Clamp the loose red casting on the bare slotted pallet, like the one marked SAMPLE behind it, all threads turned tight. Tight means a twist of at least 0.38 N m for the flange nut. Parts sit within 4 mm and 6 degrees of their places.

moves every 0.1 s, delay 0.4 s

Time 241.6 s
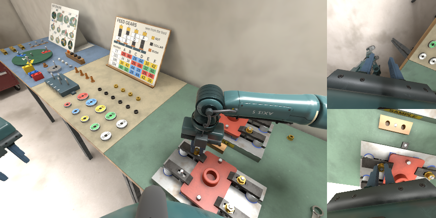C544 R526616322499600500594500467016e598556302 L407597297501600500546500589041e365540234

R500500500500557501500
R500500500500557500500
R500500500500557500500
R500500500500557500500
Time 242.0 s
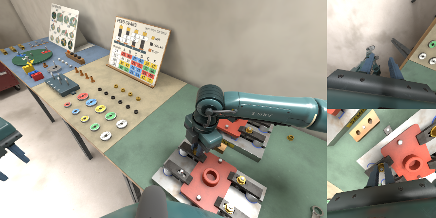C544 R526616322500600500539500408016e598559301 L407597297501600500546500589041e365540234

R500500500500557500500
R500500500501557500500
R500500500501557500500e500505498
R500500500500557500500
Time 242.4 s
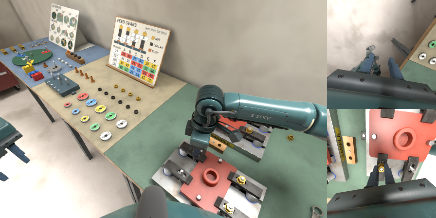C544 R526617322499600500458499409016e598562300 L407597297501600500546500589041e365540234

R501500501500557500500
R501500500500557500500
R501500500500557499500
R500500500501557499500
